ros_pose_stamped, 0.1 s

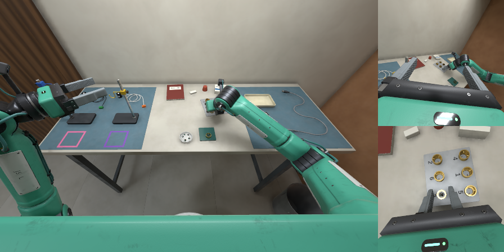R 676 -126 19, 56 11 -82, 21 -98 1, 35. L 483 272 294, 68 -73 -7, -71 -68 18, 110. Camera 131 0 534, 64 0 -77, -1 -100 0
right_pose: {position: {x: 0.6757, y: -0.1263, z: 0.0187}, orientation: {x: -0.948, y: -0.105, z: -0.299, w: 0.027}}
right_gripper: {position: 0.0349}
left_pose: {position: {x: 0.4825, y: 0.2716, z: 0.2935}, orientation: {x: 0.694, y: -0.231, z: 0.596, w: 0.330}}
left_gripper: {position: 0.1100}

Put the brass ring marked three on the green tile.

right_pose: {position: {x: 0.6756, y: -0.1269, z: 0.0187}, orientation: {x: -0.948, y: -0.105, z: -0.299, w: 0.028}}
right_gripper: {position: 0.0189}
left_pose: {position: {x: 0.4826, y: 0.2717, z: 0.2934}, orientation: {x: 0.694, y: -0.232, z: 0.597, w: 0.329}}
